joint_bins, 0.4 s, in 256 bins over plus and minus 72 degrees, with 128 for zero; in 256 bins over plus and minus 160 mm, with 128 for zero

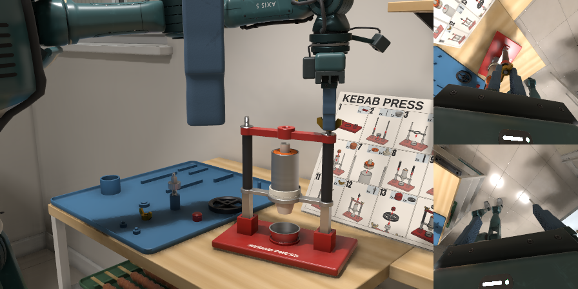R joints -19 122 32 112 -58 87 -145, 378 -325 383, 0 0 -100, 0 -100 0, 110. L joints 92 24 -88 61 -90 93 22, 595 175 257, 2 -1 -100, -25 -97 0, 19. Torso joints 479. Base. Camera 376 -652 425, 3 97 -24, 100 -3 -2

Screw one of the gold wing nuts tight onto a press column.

128 128 128 128 128 128 128 255 128 127 128 126 128 129 42 23 128 128 128 128
